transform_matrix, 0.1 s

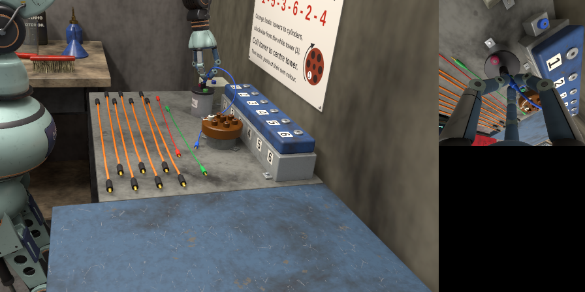R 598 157 145, 14 -20 -97, 46 -85 24, 12, tips 0 -12 145, 12 6 146, -14 7 146. Base. Camera 192 -1217 552, 30 86 -42, 95 -29 8
matrix: 0.877 0.460 0.141 0.598 0.480 -0.854 -0.199 0.157 0.029 0.243 -0.970 0.145; gripper: 0.012; thumb: 0.000 -0.012 0.145; index: 0.012 0.006 0.146; middle: -0.014 0.007 0.146
base: 0.000 0.000 0.000

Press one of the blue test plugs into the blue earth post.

matrix: 0.877 0.460 0.142 0.596 0.480 -0.853 -0.202 0.159 0.029 0.246 -0.969 0.145; gripper: 0.000; thumb: 0.000 -0.008 0.144; index: 0.006 0.004 0.143; middle: -0.006 0.003 0.142
